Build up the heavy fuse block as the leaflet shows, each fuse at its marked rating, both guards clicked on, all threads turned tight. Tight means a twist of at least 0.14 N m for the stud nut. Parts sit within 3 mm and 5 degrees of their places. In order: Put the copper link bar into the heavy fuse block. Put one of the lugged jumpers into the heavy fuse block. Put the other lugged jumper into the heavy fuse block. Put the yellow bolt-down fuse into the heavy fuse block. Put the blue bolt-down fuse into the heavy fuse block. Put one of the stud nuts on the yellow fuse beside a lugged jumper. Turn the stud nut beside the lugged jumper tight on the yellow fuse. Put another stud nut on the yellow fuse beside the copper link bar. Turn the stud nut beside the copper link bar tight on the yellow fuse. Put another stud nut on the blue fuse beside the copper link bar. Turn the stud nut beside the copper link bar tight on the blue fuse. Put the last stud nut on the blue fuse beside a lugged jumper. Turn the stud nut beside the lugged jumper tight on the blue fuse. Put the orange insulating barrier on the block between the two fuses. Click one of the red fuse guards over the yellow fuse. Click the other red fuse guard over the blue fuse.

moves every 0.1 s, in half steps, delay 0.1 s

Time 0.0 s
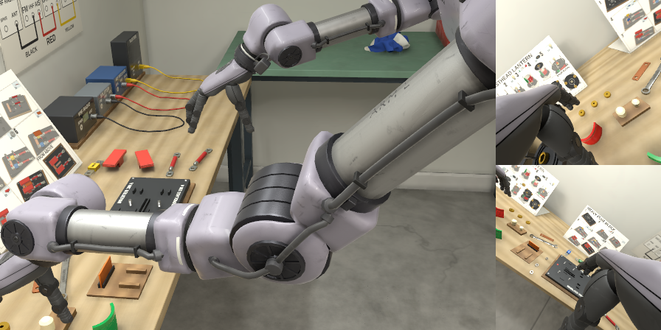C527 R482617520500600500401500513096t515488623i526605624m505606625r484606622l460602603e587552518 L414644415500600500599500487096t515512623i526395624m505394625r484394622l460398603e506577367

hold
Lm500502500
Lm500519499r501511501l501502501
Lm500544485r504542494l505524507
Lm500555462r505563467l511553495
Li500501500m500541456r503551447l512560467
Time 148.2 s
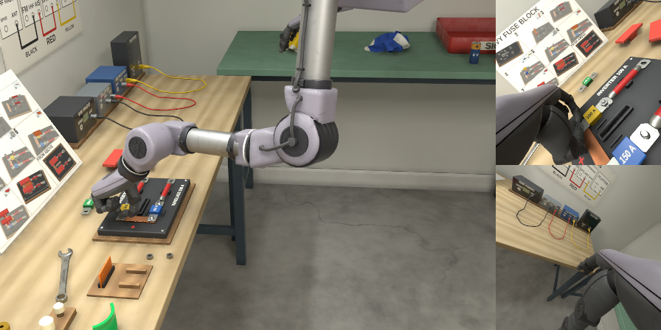C527 R536632702500600500414500550096t515488623i526605624m505606625r484606622l460602603e632566660 L424669520501600500590499457002t515467608i522444610m505457569r489459562l473462556e520607481

L500506500503616500500
L501506501501620499500
L503506503501622499500
L504506501501626499500
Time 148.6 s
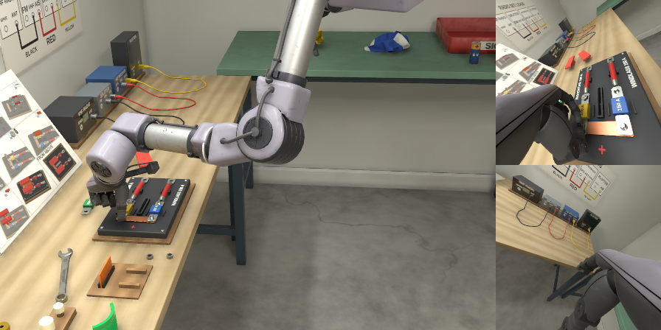C527 R536632702500600500414500550096t515488623i526605624m505606625r484606622l460602603e632567660 L424669521500600499529499404002t517467608i522445609m505457569r489459562l473462556e503601473

L506506500501624499500
L506506500501626499500
L506506500499622499500
L506506500499622499500
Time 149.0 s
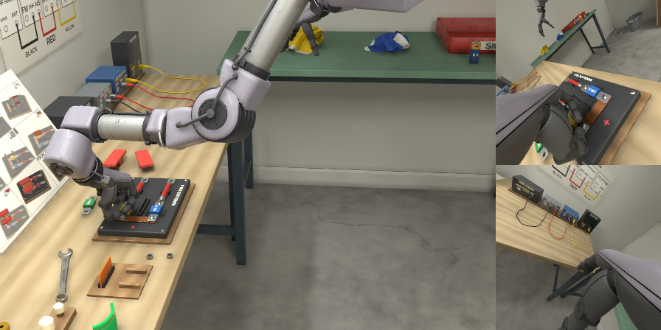C527 R536632702500600500414500550096t515488623i526605624m505606625r484606622l460602603e632567660 L425669521499600501445500417001t516466608i522444609m505457569r489459562l473462556e484597490

L507506499499624499500
L504504499499594499500
L504504499499548499500
hold
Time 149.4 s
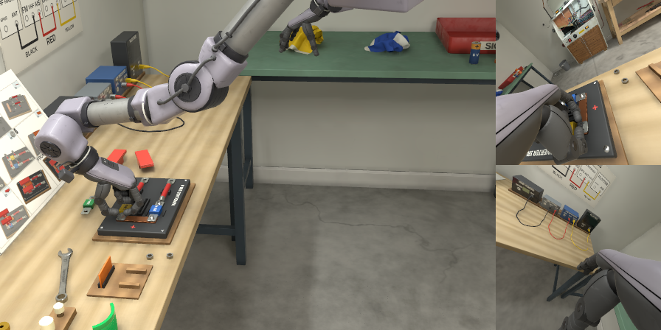C527 R536632702500600500414500550096t515488623i526605624m505606625r484606622l460602603e632567660 L425669521500600501402500481001t516466608i522444609m505457569r489459562l473462556e473591511

L501504499
Lt500496498
L501502499t500498499i500502499
L501500499t501500500i500501500
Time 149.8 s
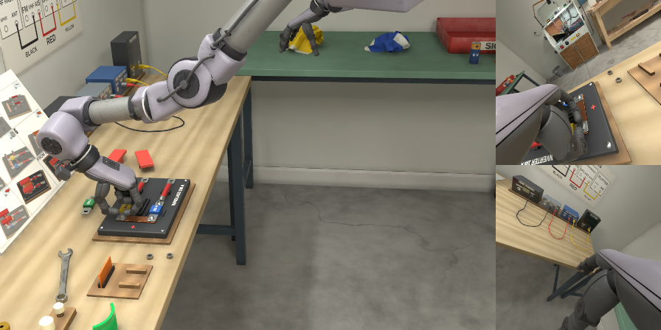C527 R536632702500600500414500550096t515488623i526605624m505606625r484606622l460602603e632567660 L426669521500600500401500487001t516466608i522444610m505457569r489459562l473462556e473591513

L500498500500496500500t500501500i500499500
L500498500500492500500
L499500499500462500500t500502500i500498500
L497500500500418500500i500496500m500500502r500501502l500500502
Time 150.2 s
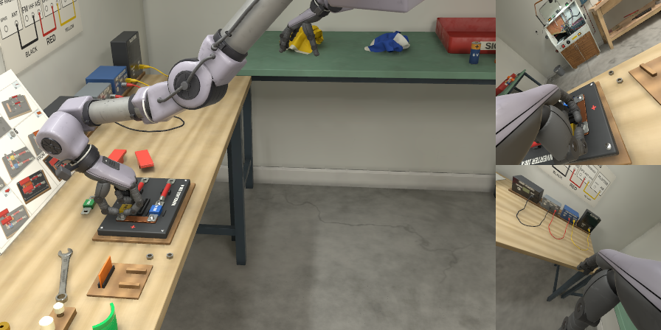C527 R536632702500600500414500550096t515488623i526605624m505606625r484606622l460602603e632566660 L426669521500600500401500485002t516467608i522444610m505457569r489459562l473462556e473591512

L494500497500388500500t500501500m500500504r500501503l500500503
L497500497500376500500m500500504r500501503
L497500500503374500500t500499500m500500503r500500502l500500502
L499498499503376500500r500500502
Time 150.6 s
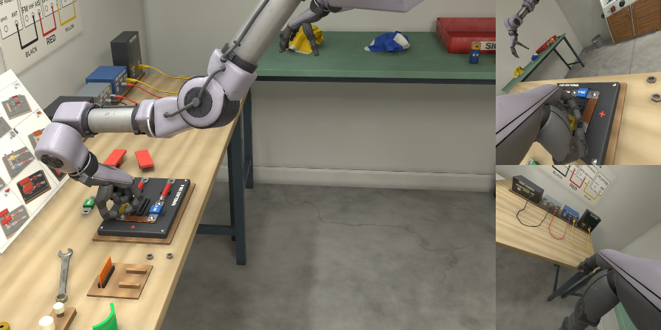C527 R536632702500600500414500550096t515488623i526605624m505606625r484606622l460602603e632566660 L425669521500600499434499425005t516469608i522440610m505457572r489460564l473462558e481596495

L499500499503378500500r500500501
L499500499501376501500i500498501
L500500500503378503500
L497500500501378504500
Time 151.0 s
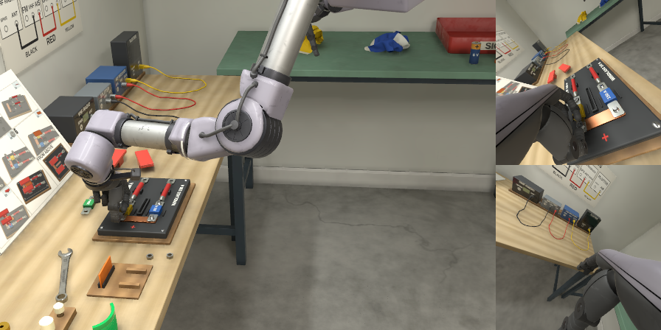C527 R536632702500600500414500550096t515488623i526605624m505606625r484606622l460602603e632566660 L425669520502600499515498401004t516468608i522441608m505457574r489460566l473462559e499600475

L492498497500378503500i500496502
L487496496500380503500i501494503
L485494493499378504500i501493504
L486496491497378503500i501492505
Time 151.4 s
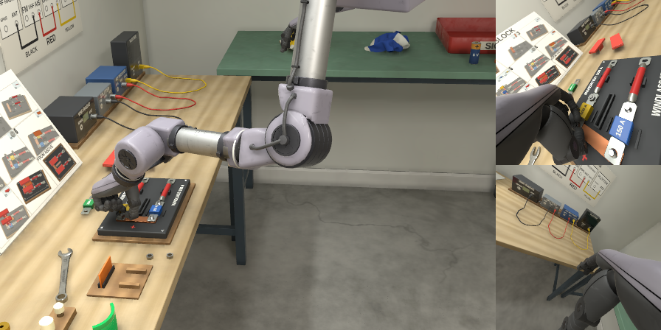C527 R537632703500600500414500550096t515488623i526605624m505606625r484606622l460602603e632567660 L426670521502600501584499446002t516467608i522443607m505457574r489460566l473462559e519606478

L499500496499374501500i500498501
L506500503499374501500i500502499
L504498501497374500500
L501498501497376500500m500500501
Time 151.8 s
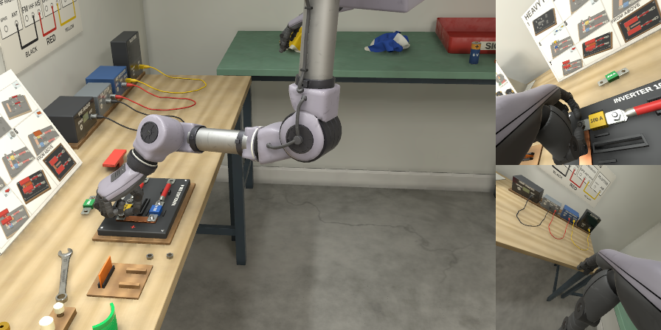C527 R536632702500600500414500550096t515488623i526605624m505606625r484606622l460602603e632567660 L425670519501600501595499530006t516468608i522437611m505457574r489460566l473462559e524611497

L501498501497376500500
L503498503497378500500
L503498503496374499500
L501498504497374497500
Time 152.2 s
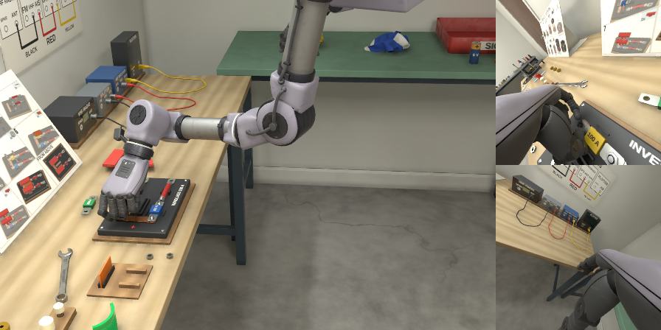C527 R536632702500600500414500550096t515488623i526605624m505606625r484606622l460602603e632567660 L426670519500600502539498592005t516467608i522439610m505457574r489460566l473462559e512609514

L500500506499374499500t500501501
L500502503499376499500
L500502503499400496500t500502501
L501502501499442496500
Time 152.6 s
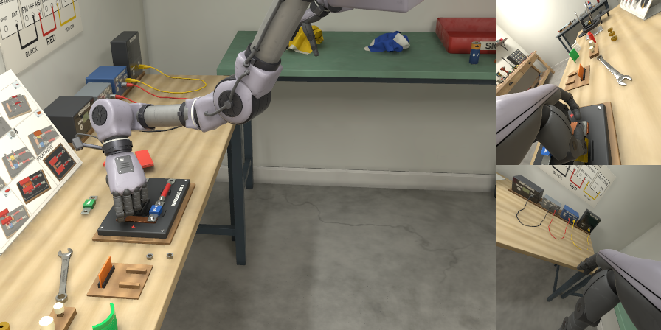C527 R536632702500600500414500550096t515488623i526605624m505606625r484606622l460602603e632567660 L426670520499600501454498589004t515467608i522439610m505457575r489460566l473462559e491601522

Lt501502501
hold
Lt500501501
Lt500497501i500504500
